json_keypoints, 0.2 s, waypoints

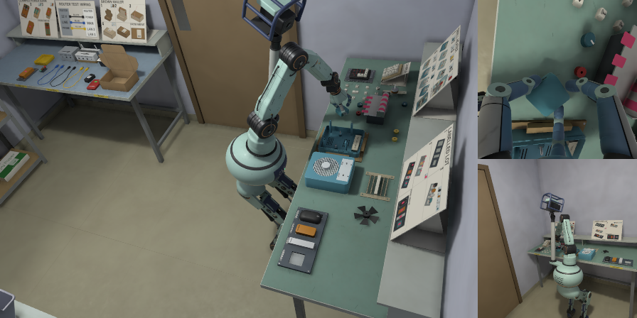R 224 428 69, 20 30 -93, 98 -10 18, 49, tips 0 -37 147, 20 11 143, -31 21 146. Base. Camera 849 -1249 1569, -47 53 -71, 85 50 -18
{"arm": {"points": [199.8, 392.7, 181.0, 190.1, 431.6, 62.7, 258.0, 424.8, 75.2], "thumb": [0.0, -37.3, 146.6], "index": [19.6, 11.3, 142.8], "middle": [-31.4, 21.3, 146.3]}, "base": [0.0, 0.0, 0.000]}

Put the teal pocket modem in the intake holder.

{"arm": {"points": [199.9, 388.7, 185.9, 197.9, 426.9, 68.9, 251.3, 420.9, 78.8], "thumb": [0.0, -25.8, 143.3], "index": [19.5, 11.3, 142.9], "middle": [-21.0, 7.8, 142.5]}, "base": [-0.1, 0.2, 0.000]}
